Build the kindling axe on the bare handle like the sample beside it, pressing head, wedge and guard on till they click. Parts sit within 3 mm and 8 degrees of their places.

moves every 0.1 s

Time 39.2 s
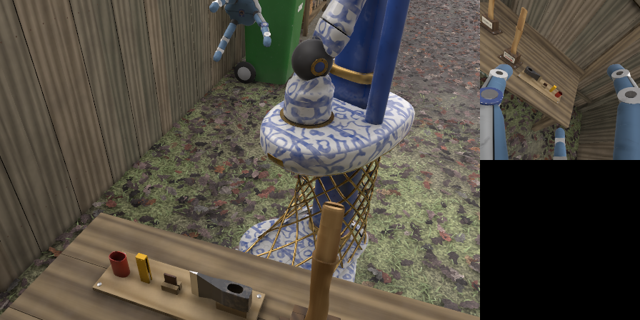C535 R496572478477537410403490521142t500418647i571541647m429541647e587523523

hold
B502505500
B507517500
B512532500
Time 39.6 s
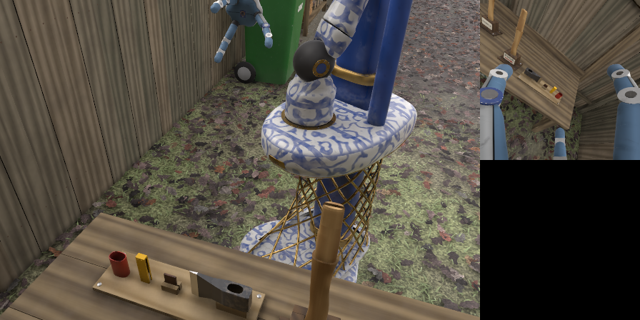C535 R498572474477536410403490521142t500418647i571541647m429541647e588523520

B516542500
B517544500
B515537500
B509524500
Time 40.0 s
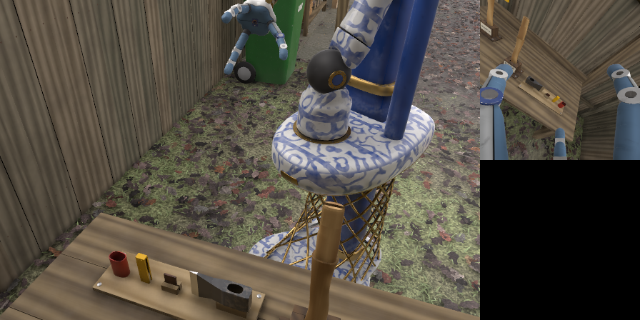C535 R504572456477537410403490521142t500418647i571541647m429541647e594523502

hold
hold
hold
hold
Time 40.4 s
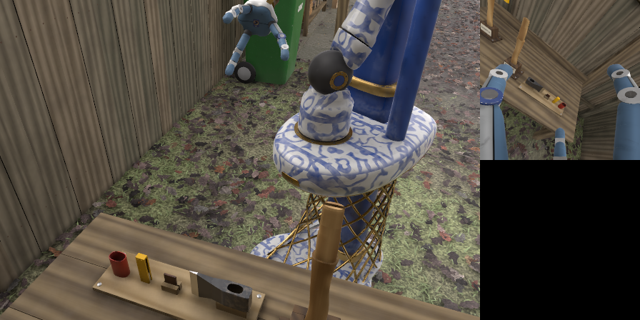C535 R504572456477537410403490521142t500418647i571541647m429541647e595523500

hold
hold
hold
R492504497504498500500t500502500i499499500m501499500
R482509494508497500500t500507500i494497500m506497500
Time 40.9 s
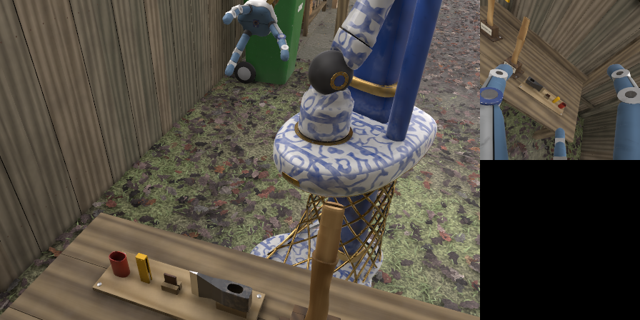C535 R504573456478539410402490520142t500419647i571541647m429541647e593522500

R472514490513495500500t500512500i490494500m510494500
R468518487515492500500t500511500i490495500m510495500
R467521484516491500500t500509500i491495500m509495500
R468523483516490501500t500506500i491495500m509495500
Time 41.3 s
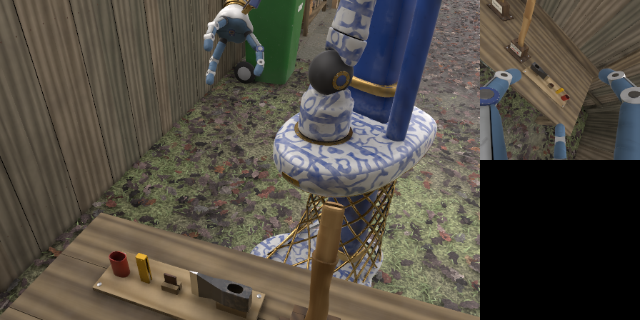C535 R491581451488557418401488506121t500432647i559534647m441534647e575515497

R470524482515489502500t500505500i491494500m509494500
R470525482514488502500t500505500i491495500m509495500
R471526480513488502500t500506500i491495500m509495500
R473527479513487502500t500507500i491495500m509495500
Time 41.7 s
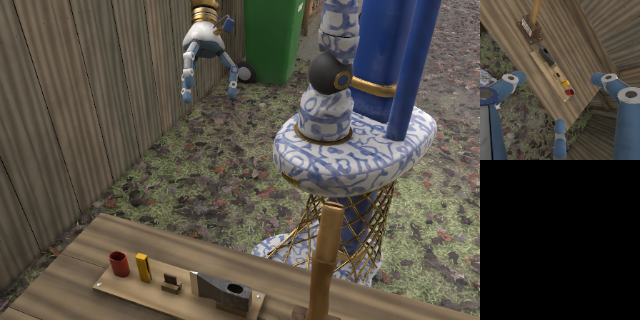C535 R479592443500572431402486485100t500438647i549528647m451528647e553513488

R474528479512487503500t500508500i490494500m510494500
R474530478512486503500t500508500i490494500m510494500
R475531478511486503500t500508500i490494500m510494500
R476531477510486503500t500508500i490494500m510494500
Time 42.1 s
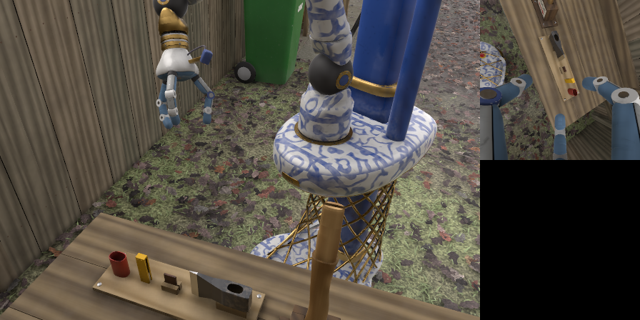C535 R468605434511584446408488462077t500448647i538522647m462522647e534517477

R477532477510485504500t500508500i495497500m505497500
R477534476510485504500t500511500i495497500m505497500
R477535476509485505500t500512499
R477536476509484505500t500504499i493496498m507496498
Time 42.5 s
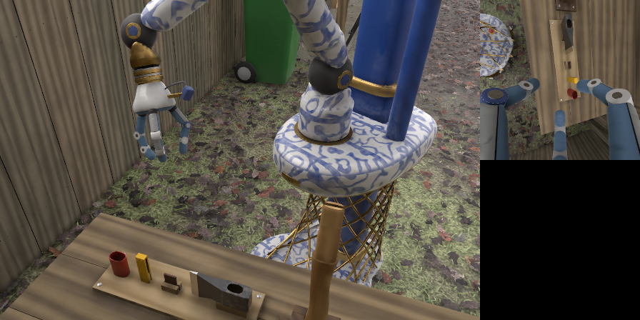C535 R459620424518591462420491441059t500460647i531518647m469518647e518525465

R477536476509484505500t500516495i477487491m523487491
R476538476508485506500t500504500i500500499m500500499
R476539476508485507500t500512497i490494496m510494496
R475539477508485508500t500496502i512507504m488507504
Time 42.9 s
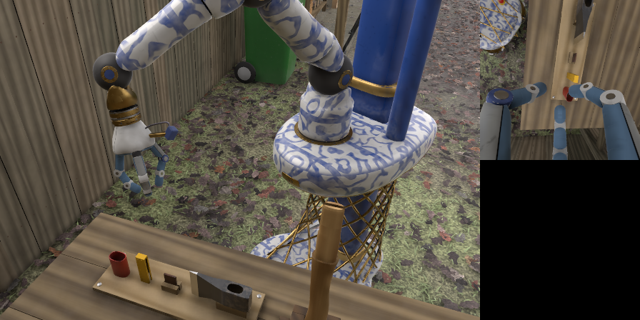C535 R450635416518595476435494425035t500469645i520512644m480512644e506539452

R473539478508485509500
R472539479508486509500
R473537481508487509500
R475534484507489510500
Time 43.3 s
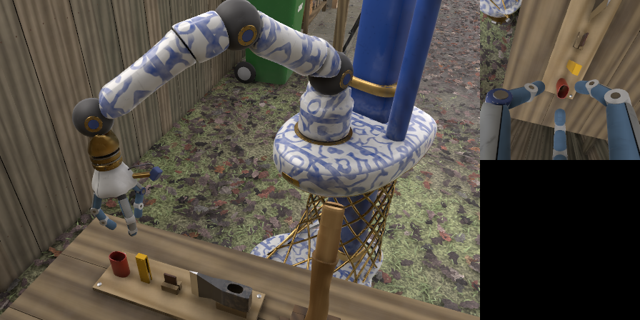C535 R437654406510599493456498410051t500466646i529517647m471517647e498557441

R478527488506491509500
R482519492504493508500
R489510496
R496503499
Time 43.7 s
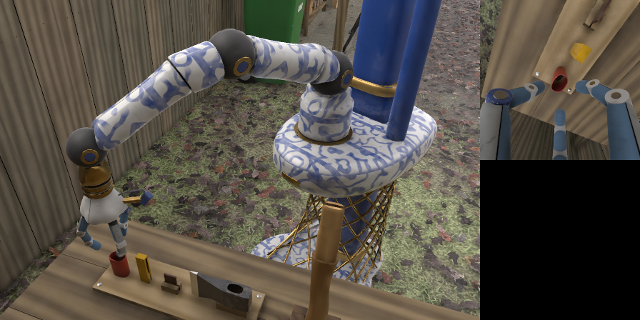C535 R429663402501600500465500406052t500466646i529517647m470517647e496567436

R500500500500500501500
hold
R500500500t500502500i498499500m502499500
R501508500t500504500i496497500m504497500
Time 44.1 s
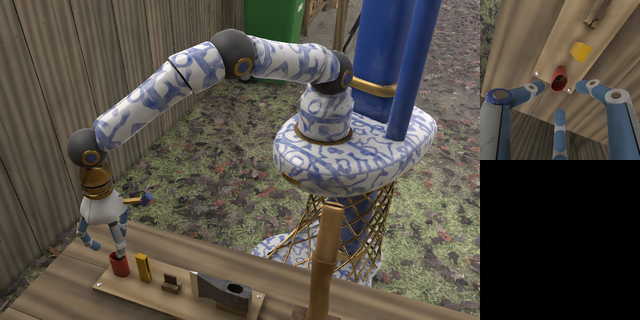C535 R429663402500600500465500406052t500466646i529517647m471517647e496567436

R502518500500500499500
R502523500t500501500i498499499m502499499
R502523500t500504499i494497498m506497498
R501520500t500500501i499500500m501500500
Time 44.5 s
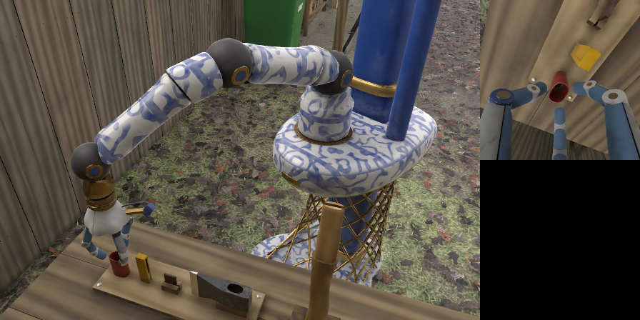C535 R430672402501600500465500406043t500470646i525514646m475514646e494572435

R500517500t500504499i495497499m505497499
R500510500t500507498i491495497m509495497
Rt500500501i502501501m499501501
Rm496502502
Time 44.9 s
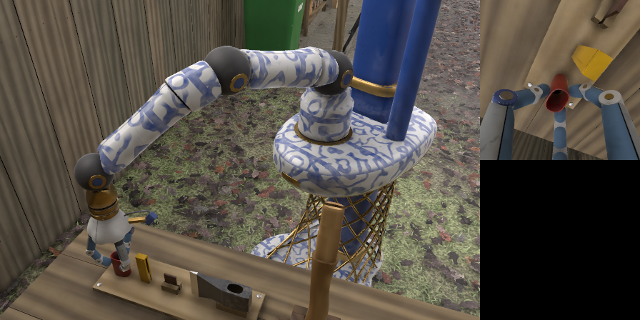C535 R430677402501600500465500406032t500474645i520512645m480512645e494575435

Rt500498501i502501502m498501502
Rt500505498i494496498m506496498
Rt500509496i488493495m512493495
Rt500504500i498499500m503498500
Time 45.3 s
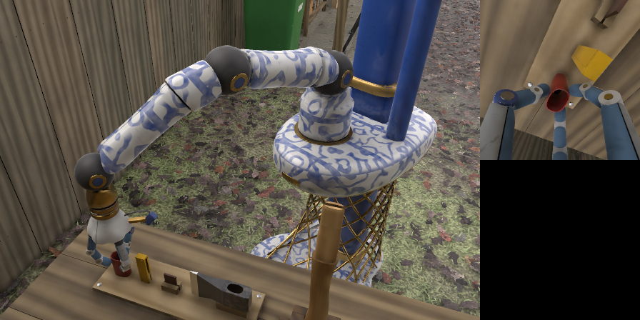C535 R430677402501600500465500406030t500475645i519511645m481511645e494575435

Rt500499501m499500501
Rt500503499i498498499m503497499
Rt500507497i492494496m509494495
Rt500508497i490493496m510493495
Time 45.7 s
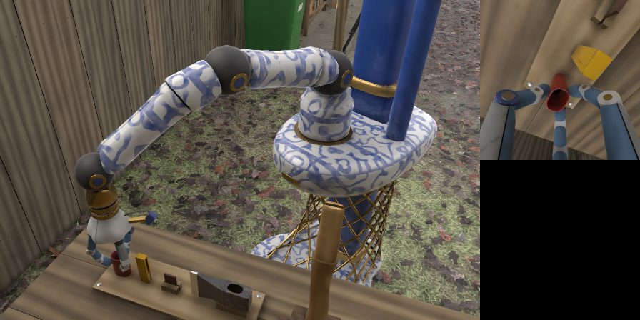C535 R430677402501600500465500406031t500475646i519512645m481512646e494575435

Rt500509497m510493495
Rm509493496
hold
Ri492494496
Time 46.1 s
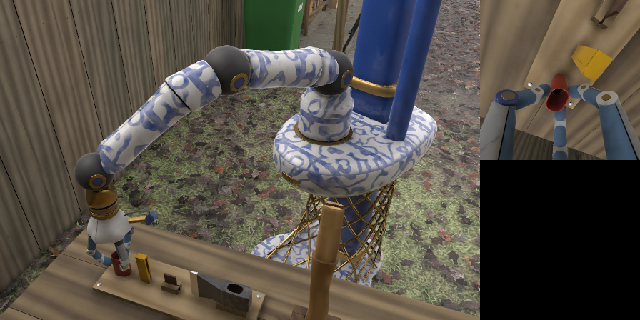C535 R430677402501600500465500406028t500476646i518511645m482511645e494575435

hold
R500498500
R500486500
R500472500
R501461500
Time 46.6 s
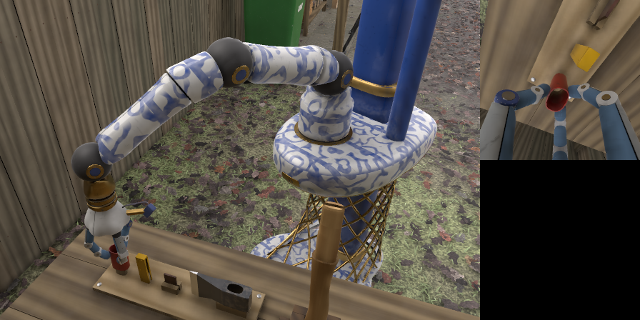C535 R430671402501600500465500406028t500475646i518510645m482511645e495571436

R503456500e511476500
R507454497m507493496e514474500
R514455493
R523457490
